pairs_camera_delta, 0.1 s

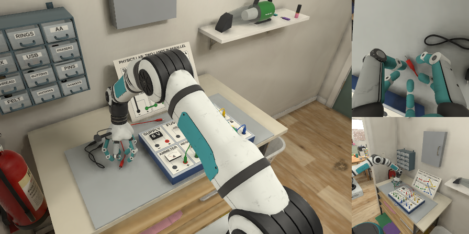R -214 156 1014, -3 93 38, 7 -38 92, 36, tips 0 -26 133, 33 -11 147, 15 21 133, -15 21 132, -33 -10 147. Base. Camera 811, 1 -77 -63

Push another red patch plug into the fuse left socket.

position x=+0 y=+2 z=+0 rotation rx=+0.0 ry=-0.1 rz=-0.1 thumb thumb_x=+0 thumb_y=+1 thumb_z=+0 index index_x=+0 index_y=+0 index_z=+0 middle middle_x=+0 middle_y=+0 middle_z=+0 ring ring_x=+1 ring_y=+1 ring_z=+0 little little_x=+0 little_y=+0 little_z=+0 | base forward=+0 left=+0 turn_left=+0.0
